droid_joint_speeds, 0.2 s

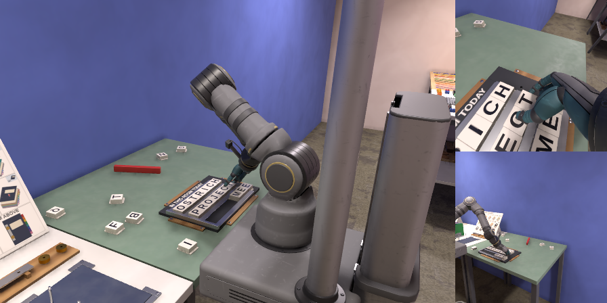R joints 6 53 -55 122 -62 -41 142, 357 -334 33, 55 25 -80, -1 -95 -31, 28, tips 13 11 105, 13 68 106, 5 36 62. Torso joints 555. Base. Camera -136 708 587, 41 -84 -35, -89 -45 3

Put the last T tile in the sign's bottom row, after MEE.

[-0.01, -0.01, 0.00, 0.00, -0.01, 0.01, 0.01, 0.65, 0.000, 0.000, 0.000, 0.000, 0.000, 0.000, 0.000, 0.000, 0.000, 0.000, 0.000, 0.000, 0.00]
